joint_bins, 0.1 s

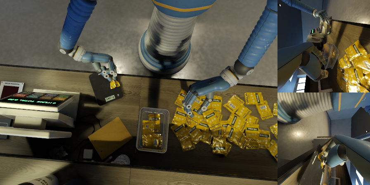R joints 98 16 -29 81 -94 88 -46, 646 -424 40, 67 38 -64, -47 88 3, 0, tips 27 75 195, 28 102 199, 11 70 106, -18 66 94. L joints 117 -9 -3 95 -54 53 -34, 822 76 166, 76 -8 -64, 3 100 -9, 30, tips 26 -47 198, 37 -102 200, 7 -103 200, -22 -104 194. Torso joints 406. Camera 975 -214 1124, -23 -2 -97, -8 100 0

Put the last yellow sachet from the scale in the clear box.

137 124 126 138 130 126 129 0 128 128 128 128 128 128 128 129 128 128 128 128 128 128 128 129 128 128 128 50 128 128 128 128 128 128 128 128 128 128 128 128 128
